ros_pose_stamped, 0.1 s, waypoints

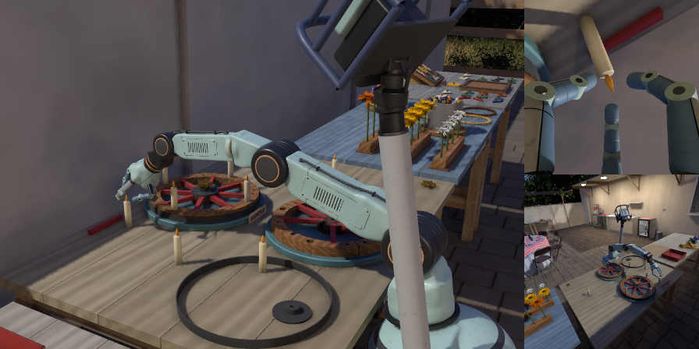R 839 -38 109, 69 1 -72, 62 51 60, 40, tips 0 -28 147, 24 14 146, -24 14 146. Base. Camera -299 1152 753, 46 -82 -34, -87 -49 1
pose: {position: {x: 0.8387, y: -0.0385, z: 0.1095}, orientation: {x: 0.460, y: 0.807, z: 0.188, w: 0.321}}
gripper: {position: 0.0398}
thumb: {thumb_x: 0.0000, thumb_y: -0.0279, thumb_z: 0.1465}
index: {index_x: 0.0238, index_y: 0.0138, index_z: 0.1463}
middle: {middle_x: -0.0245, middle_y: 0.0142, middle_z: 0.1463}
base: {forward: 0.0000, left: 0.0000, turn_left: 0.000}

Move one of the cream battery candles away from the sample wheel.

pose: {position: {x: 0.8374, y: -0.0365, z: 0.1023}, orientation: {x: 0.463, y: 0.813, z: 0.177, w: 0.304}}
gripper: {position: 0.0393}
thumb: {thumb_x: 0.0000, thumb_y: -0.0278, thumb_z: 0.1465}
index: {index_x: 0.0235, index_y: 0.0147, index_z: 0.1458}
middle: {middle_x: -0.0239, middle_y: 0.0145, middle_z: 0.1455}
base: {forward: 0.0000, left: -0.0003, turn_left: 0.000}
